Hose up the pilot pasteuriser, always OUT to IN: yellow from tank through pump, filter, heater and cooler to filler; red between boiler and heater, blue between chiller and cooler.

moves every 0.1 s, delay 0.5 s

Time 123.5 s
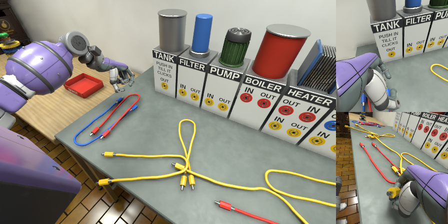C544 R607623231469595491472500596000t512549602i521539601m506546562r490543556e610529162 L462589369529590468448487416016t517475607i517432608m507456575r490460566e403556298 E532544

hold
L500499500
hold
hold
E496501
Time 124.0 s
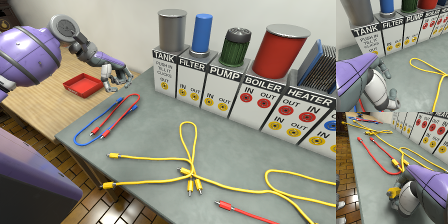C544 R608627229469595491473500596000t512549602i521539601m506546562r490543556e610532162 L462580356522587456435480427016t517475607i517432608m507456575r490460566e400551297 E532544

E476506
E445514
E414522
E397526
E400525
E425518
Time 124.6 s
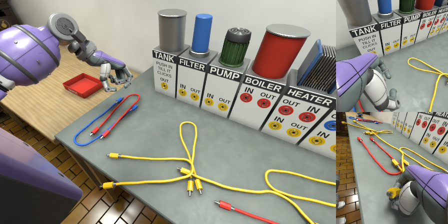C544 R608627230469595491472500596000t512549602i521539601m506546562r490543556e611532163 L460580355522587456435480427016t517475607i517432608m507456575r490460566e400551296 E531544

hold
hold
hold
hold
hold
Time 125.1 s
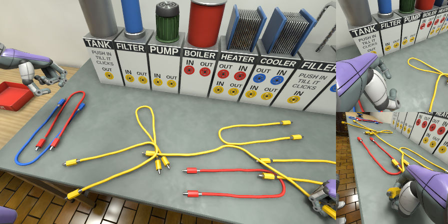C551 R596624278476595479433500575000t512549602i521539601m506546562r490543556e627530218 L409577326539587470473480406016t517475607i517432608m507456575r490460566e380549246 E506551

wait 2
R508499500500503500500
R516498500500506500500
R524497500499509500500
R528497501499511500500
R531498501500511499500
